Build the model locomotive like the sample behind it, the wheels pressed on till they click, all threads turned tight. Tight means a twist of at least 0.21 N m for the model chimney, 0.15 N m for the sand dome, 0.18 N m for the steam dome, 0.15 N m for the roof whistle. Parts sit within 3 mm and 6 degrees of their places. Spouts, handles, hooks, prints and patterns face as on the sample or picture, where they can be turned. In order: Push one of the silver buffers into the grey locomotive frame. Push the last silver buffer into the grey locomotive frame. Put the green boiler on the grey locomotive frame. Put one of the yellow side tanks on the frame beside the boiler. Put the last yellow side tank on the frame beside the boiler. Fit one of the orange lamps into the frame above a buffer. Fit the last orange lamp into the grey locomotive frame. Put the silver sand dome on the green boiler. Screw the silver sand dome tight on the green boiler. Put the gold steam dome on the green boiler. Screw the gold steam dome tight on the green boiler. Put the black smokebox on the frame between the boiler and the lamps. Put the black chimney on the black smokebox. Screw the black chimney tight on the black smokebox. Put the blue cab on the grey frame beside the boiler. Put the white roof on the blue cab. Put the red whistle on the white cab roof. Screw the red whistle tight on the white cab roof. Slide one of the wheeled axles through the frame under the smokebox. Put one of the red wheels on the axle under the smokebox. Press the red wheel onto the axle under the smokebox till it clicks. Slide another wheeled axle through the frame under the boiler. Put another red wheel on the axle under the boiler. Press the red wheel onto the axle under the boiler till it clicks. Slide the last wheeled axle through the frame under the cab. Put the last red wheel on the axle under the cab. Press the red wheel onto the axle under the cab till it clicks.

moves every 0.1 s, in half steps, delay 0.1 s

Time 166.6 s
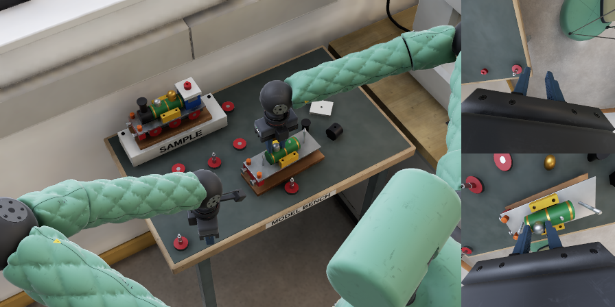C555 R519859511501600500586500551029e640768521 L475849436500600500513501401031e403717365

R500498497500390500500
R500496497500390500500
R500496497500388500500e489498503
R500496497499390501500
R500496497500388500500e486498503
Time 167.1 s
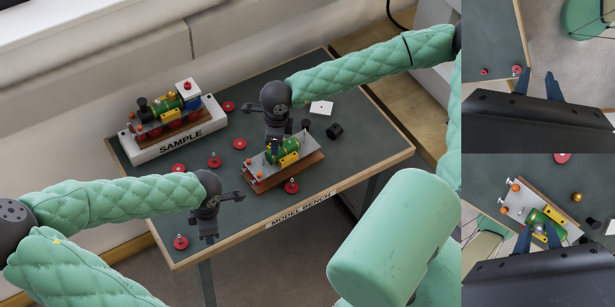C555 R519859511500600500504500600029e639766521 L475849436500600501513501401031e403717365

R500498497500390500500
R500496497500390500500e485496505
R500494497500390500500
R500498497500388500500e487492505
R501502496500390500500
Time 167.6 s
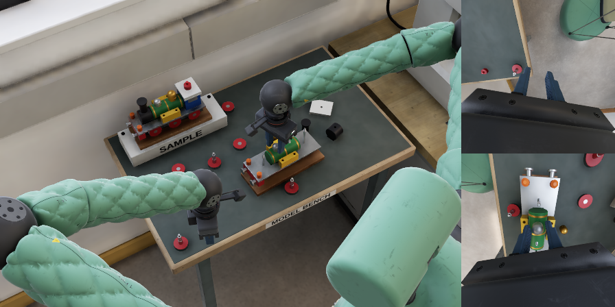C555 R519858511500600500418500558029e639764521 L475848436500600501513501401031e403716365

R500494497500388500500
R500496497500390500500e486498503
R500496497500388500500
R498496496500390500500e487492505
R498494496500390500500
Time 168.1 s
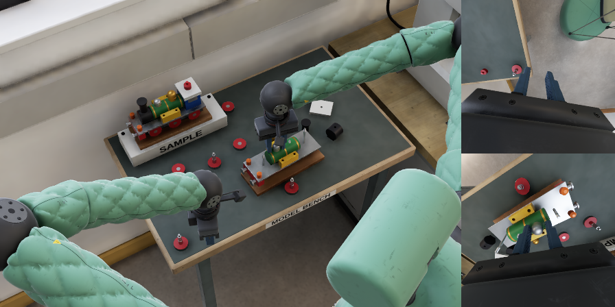C555 R519859511500600500407500463029e639764521 L475849436500600500513500401031e403718364

R500498497500390500500
R501500499500396500500e486500503
R500496497500434500500
hold
hold
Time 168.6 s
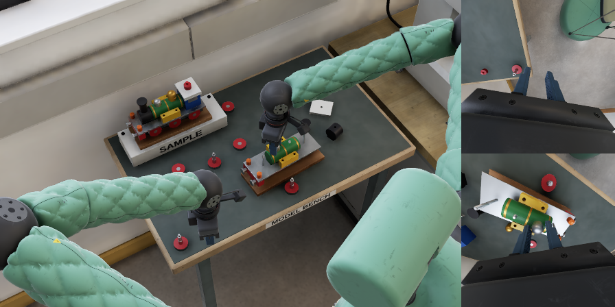C555 R519859511500600500469500405029e638762521 L475849436500600500513500401031e403718365

hold
R501498499500516500482
R501496499500536500500
R500496497500566500500
R500496494500592500500e489506503
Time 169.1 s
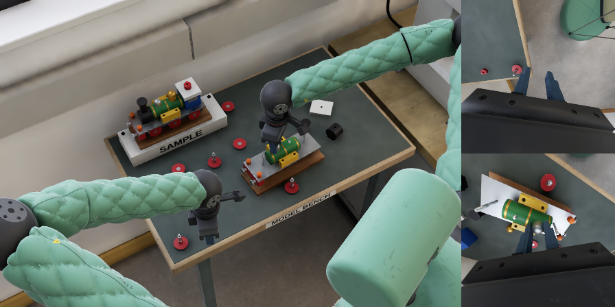C555 R519859511500600500459500409022e638762521 L475849436500600500513501401031e403717365

R498496493500608500500
R498496493500610500500
R498496493500614500500e489510503
R498496493500614500500
R498496493500610500500e489506503
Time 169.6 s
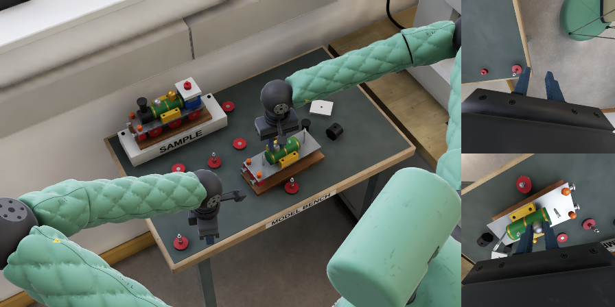C555 R519859512500600500403500477021e639764521 L475849436500600500513501401031e403717364

R497496492500612500500
R497496492500612500500e486508503
R496496493500610500500e487506505 Le500510508
R496496493499612501500e489508503
R496496493499610501500e489508503
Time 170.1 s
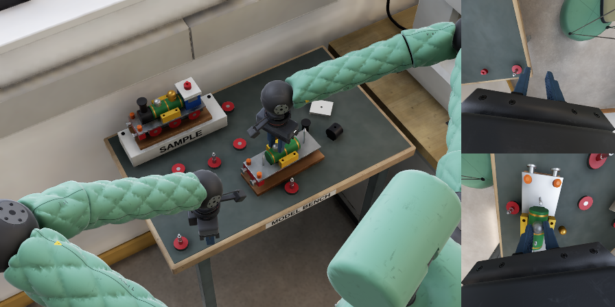C555 R520859512501600500427500569021e639765521 L475849436500600500513500401031e403718364

R496496493499612501500e489508503
R494496494499612501500
R494496494500614500500
R494496494501612501500e490512502
R494498494501612501500e492508503
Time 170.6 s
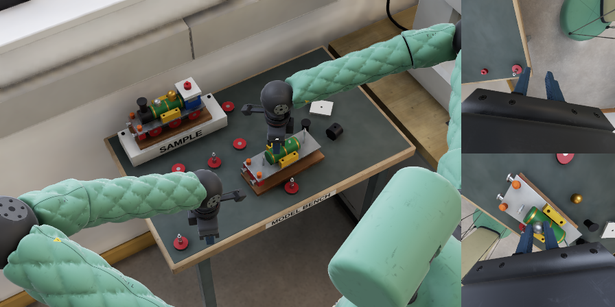C555 R520859511501600500517500598021e639766521 L475849436500600500513501401031e403717365

R494498494500612503500e492510503
R496498496501610501500e492510503
R494498497501612501500
R494498497501614501500e492510503
R494498497501612501500
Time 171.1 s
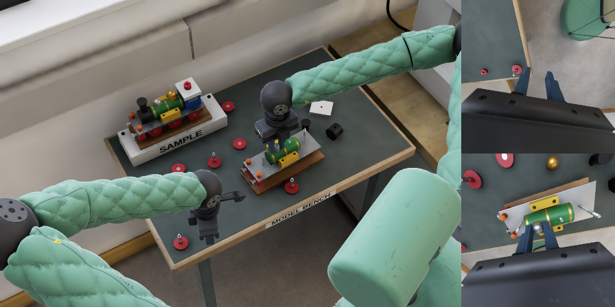C555 R520859511501600500592499540021e640768521 L475849436500600500513501401031e403717364

R497498497501610501500
R497498497501610501500e492506503
R497498497501612501500
R497498497501602501510
R497496497500554500508
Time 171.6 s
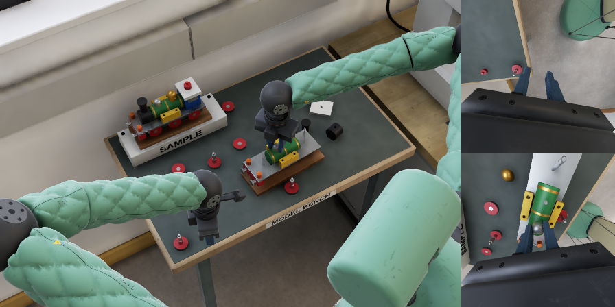C555 R519859511500600500584499445021e640769521 L475849436500600500513501401031e403718364

R498496496500496500500
R500496497501440501500e489496503
R500496497501406501500
R500494497500390500500
R501498496500390500500e487496505
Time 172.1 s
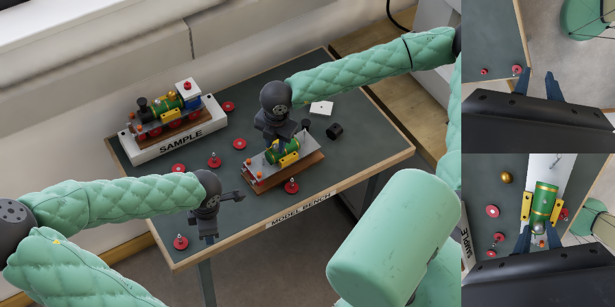C555 R519859511500600500590500456029e640769521 L475849436500600501513501401031e403717364

R501498499500388500500
R500496497500388500500
R500496497500388500500e489500506
R500496497500390500500
R500496497500388500500e487494505 Le499512507
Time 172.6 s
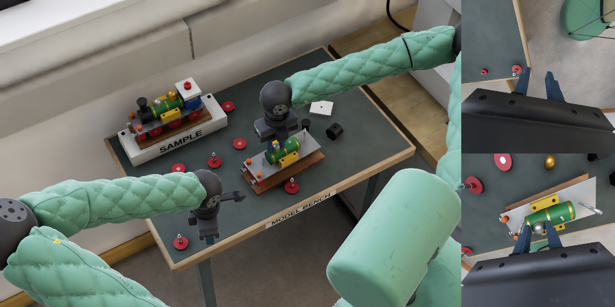C555 R519859511500600500586500551029e640768521 L475849436500600500513501401031e403717365

R500498497499390501500
R500496497499390501500e489492503
R501498496500390500500
R500496497501388501500
R500498497500390500500e486500503
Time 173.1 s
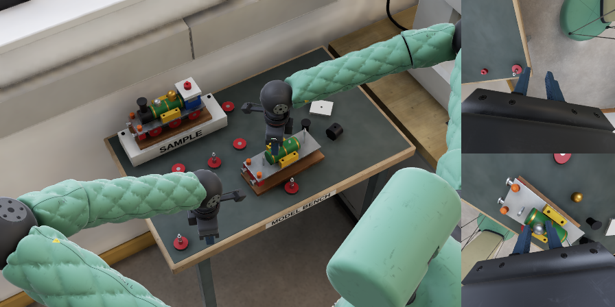C555 R519859511500600500504500600029e639766521 L475849436500600501513501401031e403717365

R500496497500390500500
R498496496500388500500e487494505
R500494497500390500500
R500496497500390500500
R501500496500388500500e486500503 Le500512506
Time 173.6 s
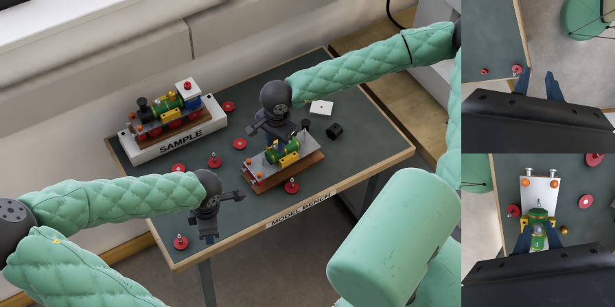C555 R519859511500600500419500558029e639764521 L475848436500600501513501401031e403717365

R500496497500390500500
R500496497500390500500
R500496497500388500500e486498503
R500498497500388500500
R500496497500388500500e485494505
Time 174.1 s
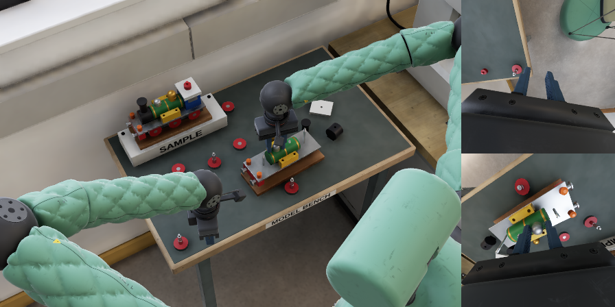C555 R519859511500600500407500464029e639764521 L475849436500600501513501401031e403718364

R500494497500388500500
R500496497500396500500
R501502496500434500500
R500496497500472500500
hold
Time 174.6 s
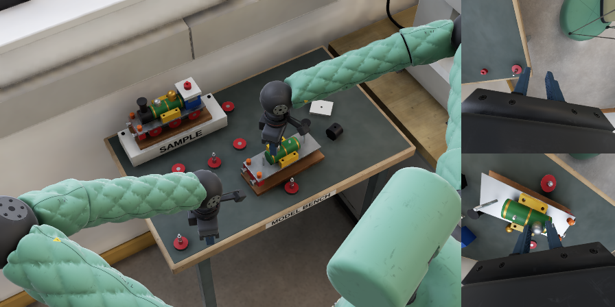C555 R519859511500600500468500405029e638763521 L475849436500600500513500401031e403717365

hold
R500496497501516501482e486496503
R500496497501536501500
R500496497500568500500
R500496494499594499500
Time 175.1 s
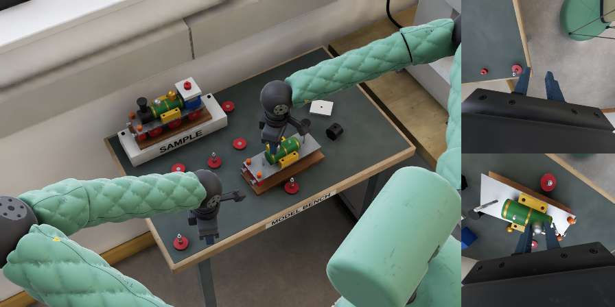C555 R519859511500600500460500408021e638762521 L475849436500600501513501401031e403717365

R500498494500610500500e489506503
R498498493500612500500
R498498493500612500500
R498498493500612500500e489510503
R498498493500612500500
